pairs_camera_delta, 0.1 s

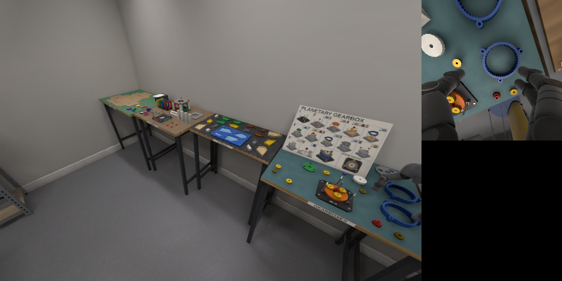R 747 240 599, -1 83 56, 30 53 -79, 110, tips 0 -69 178, 15 64 178, -15 63 178. Base. Camera 614, -1 -83 -56

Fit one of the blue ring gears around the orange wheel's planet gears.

position x=+19 y=+18 z=-2 rotation rx=+0.0 ry=+2.3 rz=+1.0 grip=-10 thumb thumb_x=+0 thumb_y=+9 thumb_z=+0 index index_x=+0 index_y=-7 index_z=+0 middle middle_x=+0 middle_y=-6 middle_z=+0 | base forward=+0 left=+0 turn_left=+0.0
